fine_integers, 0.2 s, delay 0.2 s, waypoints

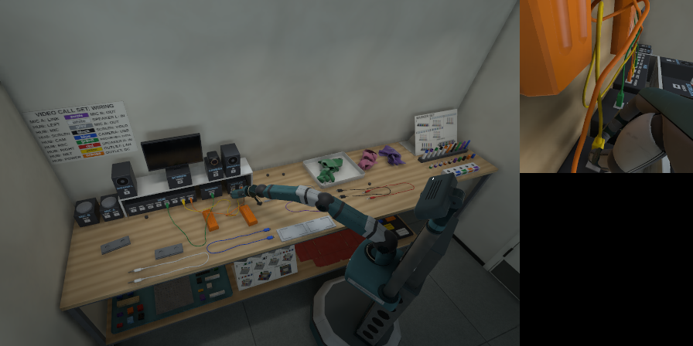R 906 178 48, 72 -40 -57, 49 87 0, 3, tips 15 34 124, 16 58 125, 7 45 62. Base. Camera 18 1036 1282, 48 -59 -66, -76 -65 3
90632,17841,4790,5534,21222,-2843,303,1525,3366,12393,1618,5791,12498,683,4547,6243,0,0,0

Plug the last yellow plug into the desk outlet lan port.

91140,17570,4701,5483,21199,-2802,88,1560,4750,11929,1882,4147,11872,678,4503,6284,-6,0,5
